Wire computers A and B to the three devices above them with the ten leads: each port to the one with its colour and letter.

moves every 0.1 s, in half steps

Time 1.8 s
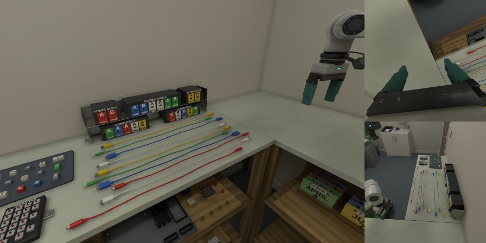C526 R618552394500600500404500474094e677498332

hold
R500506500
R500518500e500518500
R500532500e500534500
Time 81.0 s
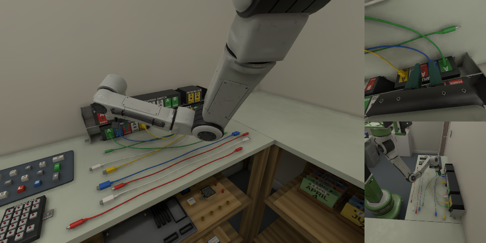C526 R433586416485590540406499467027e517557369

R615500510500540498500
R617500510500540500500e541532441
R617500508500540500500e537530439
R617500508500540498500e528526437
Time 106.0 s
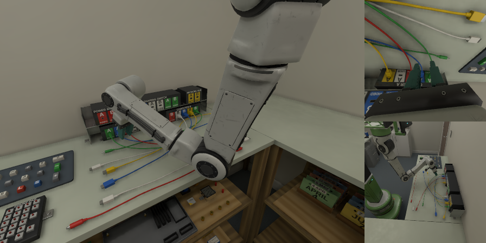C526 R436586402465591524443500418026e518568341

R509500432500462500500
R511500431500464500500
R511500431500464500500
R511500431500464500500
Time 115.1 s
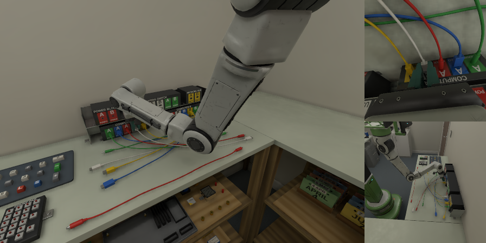C526 R439595435480591536413501450015e512560360

R498500502
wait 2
R500500500502500502510
hold
R500500498
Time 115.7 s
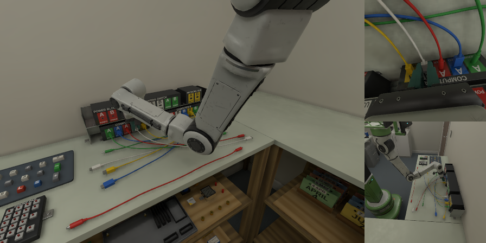C526 R439595435480591537413501450015e513561359

hold
hold
hold
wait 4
R502498502
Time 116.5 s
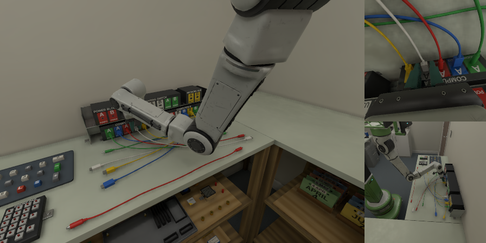C526 R439595434480591537414501450025e513561359

hold
hold
hold
R508478487
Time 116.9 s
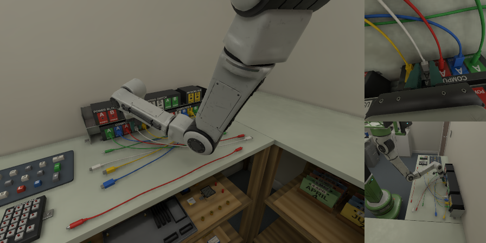C526 R439595435480591537413501450025e513561359

R520458474500502502500
R545458466500512502500
R569472463500524500497
R583486464500534498500
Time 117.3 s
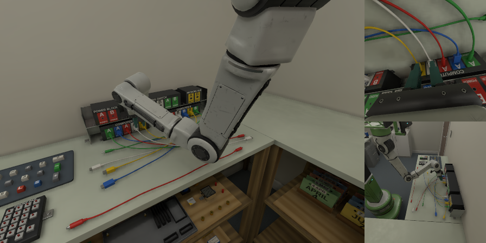C526 R448587428482590539410500457025e516564352

R588496468500538498500
R589500472500538500500
R588500470500538500500
R590500469498538498500
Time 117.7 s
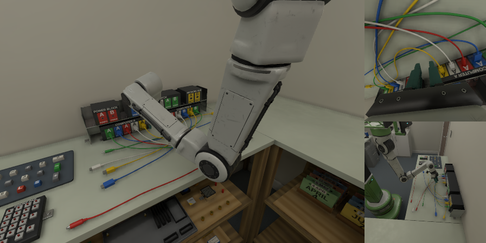C526 R464586422491590542402500480022e521568339

R590500469498538498500
R590500469500538498500
R590502469500538500500
R588502468500538500500
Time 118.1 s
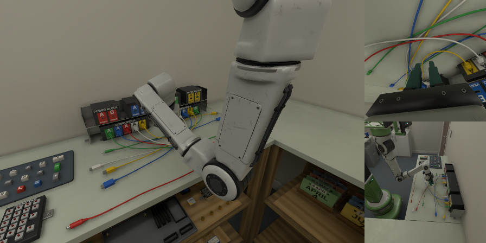C526 R485586415504591542401500511022e524570328

R588500470500538498500
R588498470500538498500
R588500468500538500500
R586500468500538500500
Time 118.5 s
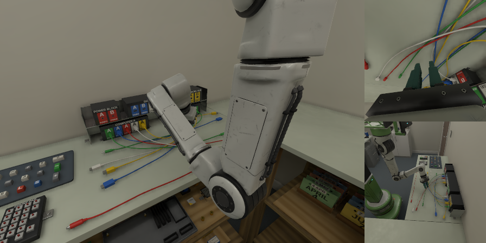C526 R502586409514591539406500535022e526571318

R586500468500536498500
R588498468500536498500
R588500466500538500500
R588500468500538500500e493496467
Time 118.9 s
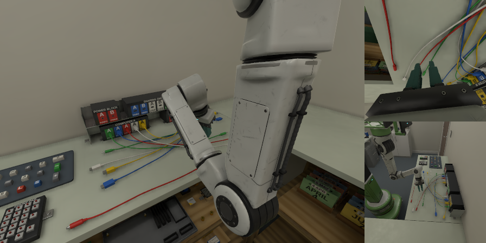C526 R523586401525591533421500562022e527570309

R588500468500538498500
R586500466500538498500
R584500466500536500500
R573504474500530500500
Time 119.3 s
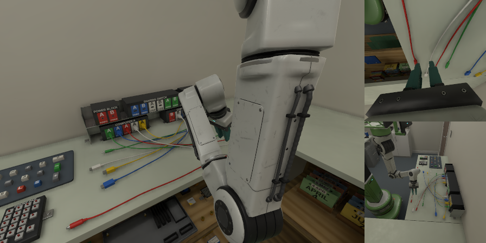C526 R541586394534591525441500581022e526569304

R558508485500522500500
R540512496
R525514502
R511510504500500498500
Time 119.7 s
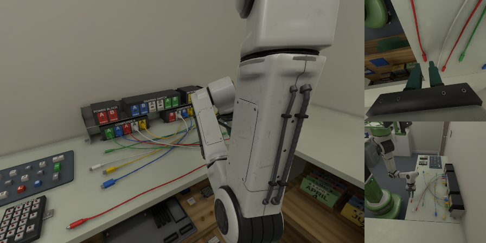C526 R551589392536591522449500586022e525569303

R505504503
hold
R500500500
hold
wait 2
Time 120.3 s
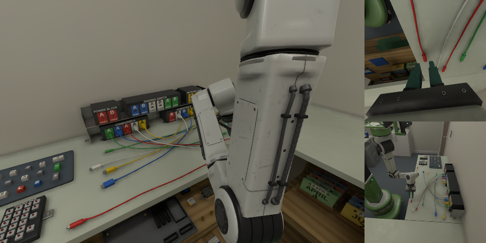C526 R551590393536591522449500586022e525569303

R505518503
R511538504
R513546506
R511542504
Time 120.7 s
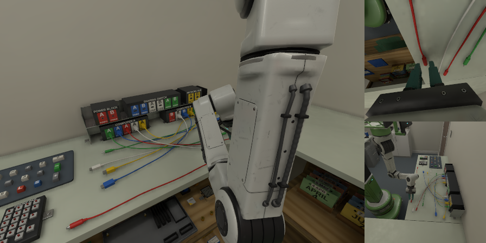C526 R553596394536591521449500586022e525569302

R507532503
R502520502
hold
R502502500
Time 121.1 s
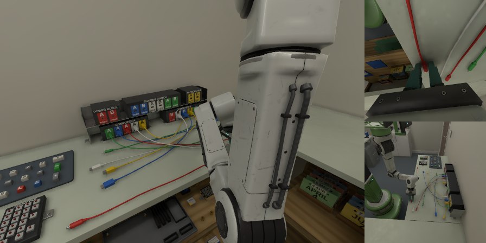C526 R554601394536591521449500586022e525568301

hold
R500500500500500500478
hold
hold
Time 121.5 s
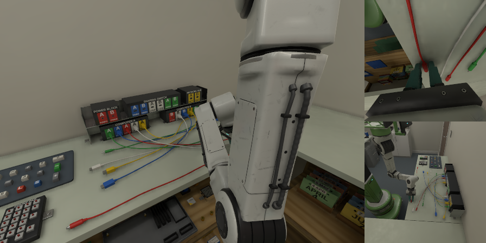C526 R554601394536591521449500586022e525568301

hold
hold
hold
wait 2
R498472500
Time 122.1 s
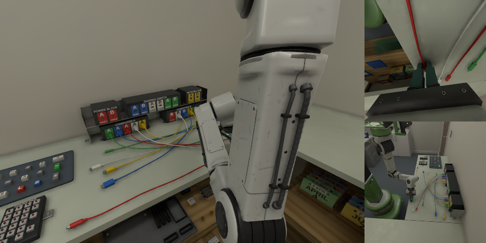C526 R554601394536591521449500586011e525568301

R495450505500496500500
R480456517500482500500
R466476528500470500500
R457488535500462500500
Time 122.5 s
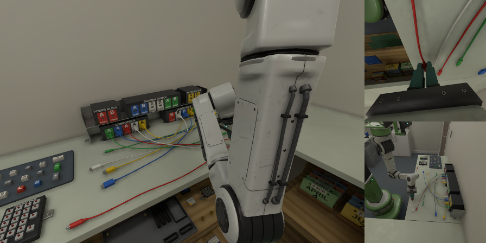C526 R550593397534591526440500580011e526569304

R455494536500462500500
R455496536500462500500
R455496536500462500500
R455496536500462502500
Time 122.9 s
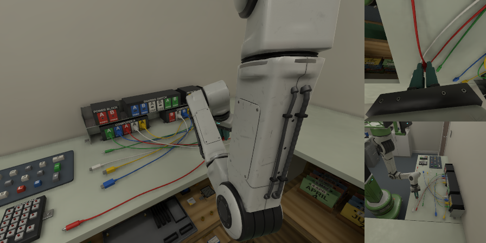C526 R541592404527591533422500562011e527570308

R455496536500462502500
R455496536500462500500
R455496534500462500500
R455496534500462500500
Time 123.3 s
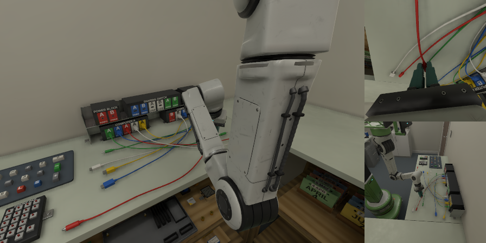C526 R531591413515591539406500535011e528570312

R455496534500462500500
R453496536500462500500
R451496538500462502500
R446496545500462502500
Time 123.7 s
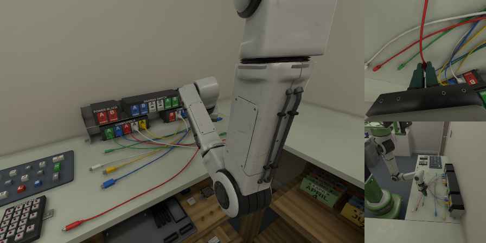C526 R520591420503591542400500507011e528571319

R443496552500462500500
R438496558500464500500
R435496565500462500500
R430496572502462502500
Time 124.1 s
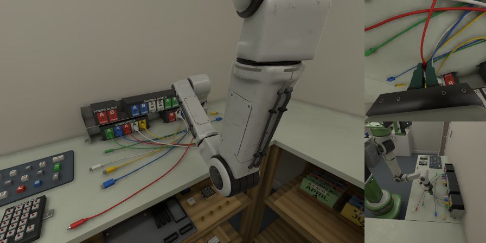C526 R509590431493591541401500483011e527570333

R429496574502462502500
R427496576500462500500
R431500576500466500500
R447516563500478502500
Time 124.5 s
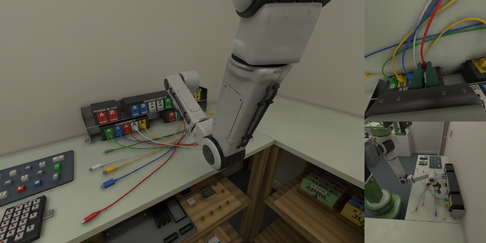C526 R492590449481591537411500454011e524566351

R465530546500488502500e500486540
R478526530
R489516520
R494506511
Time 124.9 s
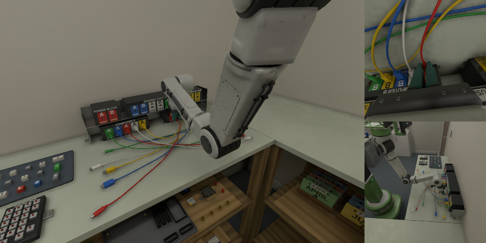C526 R486595457478591536414499449011e524563358

hold
R500500502
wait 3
R500498500
R499498504502500498500
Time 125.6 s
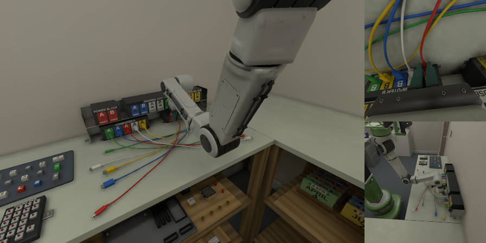C526 R486595458478591536414499449011e524563358

R495498507
R493498509
R493498509
R495500509
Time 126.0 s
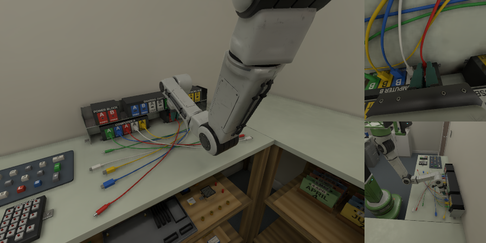C526 R485595459479591537414501449011e523562360

R496498511
R494498513
R492500515
R491500518
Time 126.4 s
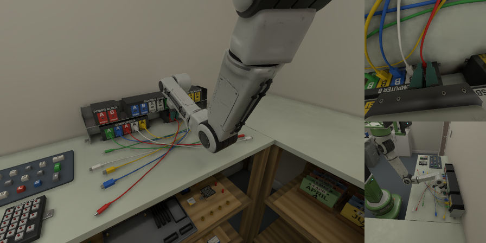C526 R485595460480591535414500449011e523561362

R489500520
R489500522
hold
R500500500502500502500
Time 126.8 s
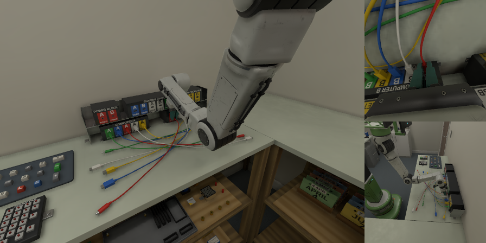C526 R484595461480592534414500449011e522560363

hold
R500498502
hold
hold
hold
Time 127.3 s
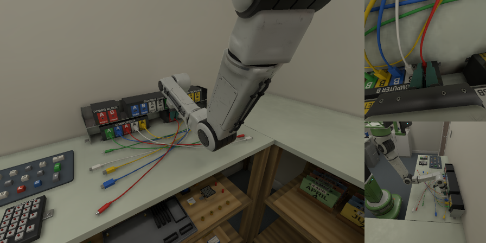C526 R484595461480591535414500449011e522561363

R500498502504500501510
R502498500
hold
hold
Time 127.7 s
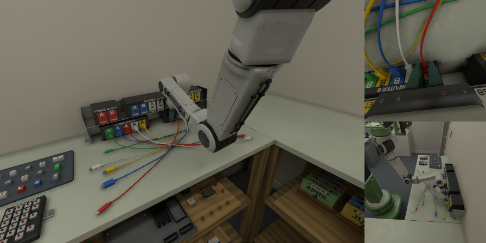C526 R484595461479591536414501449021e523561362

hold
hold
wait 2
R508478487
R518458473500504500500
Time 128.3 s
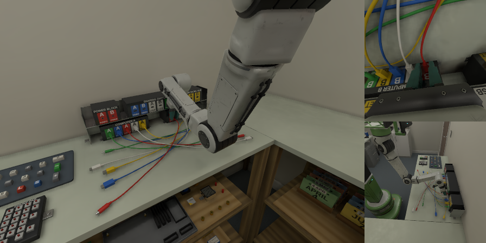C526 R485593460479591537414501449021e523562361

R534454460498514500500
R546468456496524501500
R534482472498518498500e494510477
Re480502489
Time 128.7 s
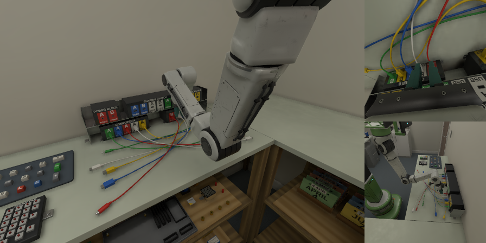C526 R492586453484591538408500460021e523564355

Re473498494
R500500498498500500500e473498494
Re473500494
Re473498494
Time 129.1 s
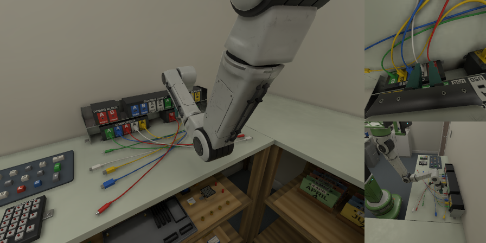C526 R492586452484591537408500460021e518564354

Re473498494
Re473496494
Re471496495
Re469496495
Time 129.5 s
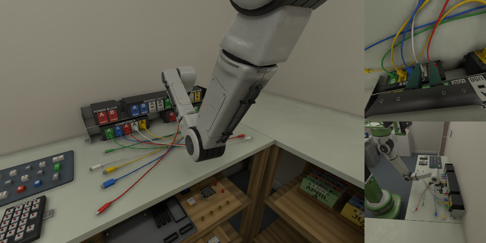C526 R492586452484591537408500460021e512563353

Re469494495
Re467492495
Re465492495
Re461490496
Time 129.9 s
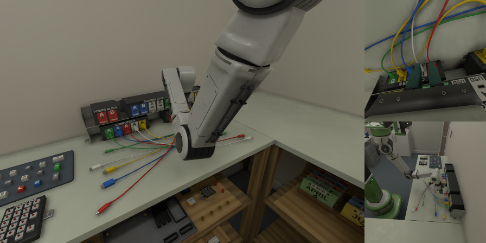C526 R492586452484591537408500460021e505562352

Re459488496
Re457484497
Re453482497
Re451478498
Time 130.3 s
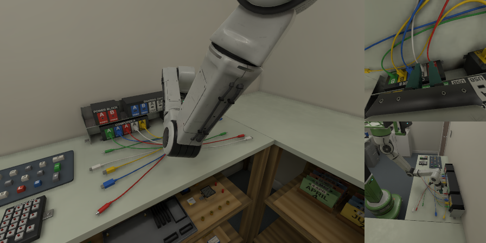C526 R492586452484591537408500460021e496559351

Re447476498
R500498502e445472501
Re444468503
Re444462503
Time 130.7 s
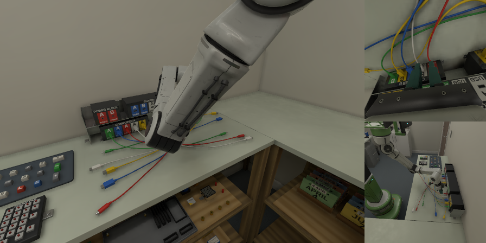C526 R492586453484591537408500460021e484553351

Re444458505
Re444454507
Re445450509
R507498493500506500540e450454506
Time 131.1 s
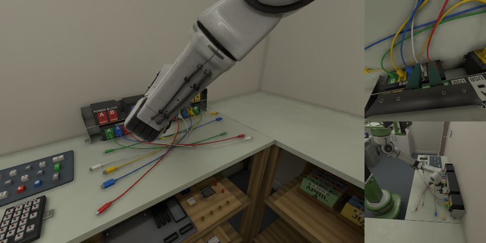C526 R492586453484591537408500460021e474545353

R529498479498520498540e455460497
R543494465496530499540e473482486
R558494458493536497540
R558492458494538499540
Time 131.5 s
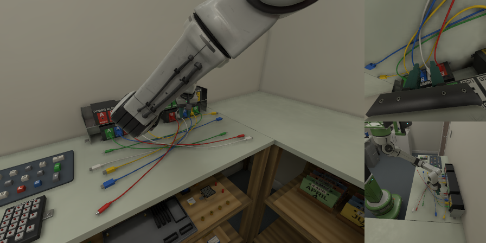C526 R499586447490592538403500475027e468540351

R556492459494538499500
R556494459494536499500
R556494457494536501500
R556492457496538501500e489490496
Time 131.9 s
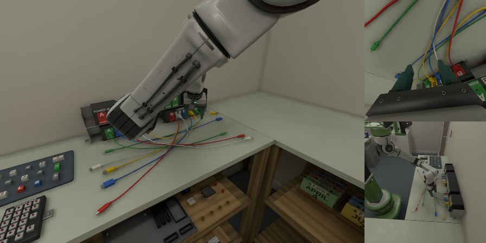C526 R513584437501594534400499505062e467540348

R554492457494538501500
R554494459494536501500
R556494459494536501500
R556494457494536501500
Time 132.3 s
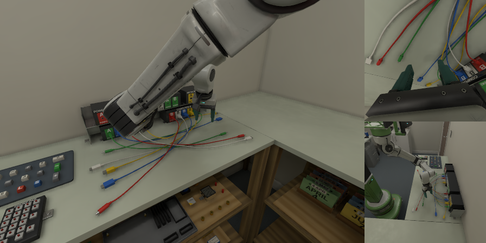C526 R523583429508595530404499529062e465538349

R556494457494538501500
R556494457494538501500
R554494457494536503500
R554492457496536503500e500486526
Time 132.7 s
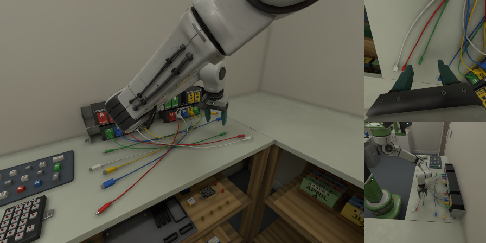C526 R535582420515596523416500554062e465536352

R554492457496538503500
R552494455496538503500
R552494455497536505500
R550496460495534505500
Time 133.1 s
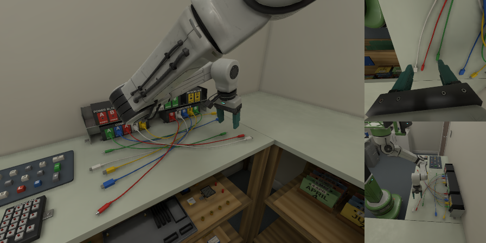C526 R546580411518597516434499575062e466534359

R548500468496528503500
R539508480498520502500
R527514494498510500500
R517516503
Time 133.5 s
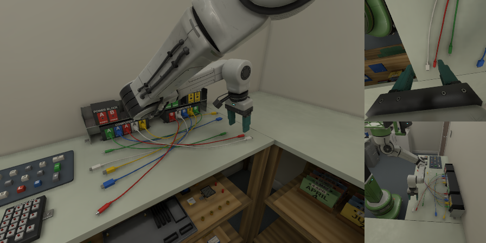C526 R555581405518598511449499586062e470534364

R507510503
R502504502
hold
hold
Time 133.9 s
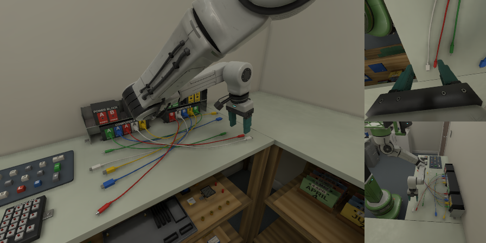C526 R556583406518598510449500586062e471535365

R500498500500500500464
hold
hold
hold
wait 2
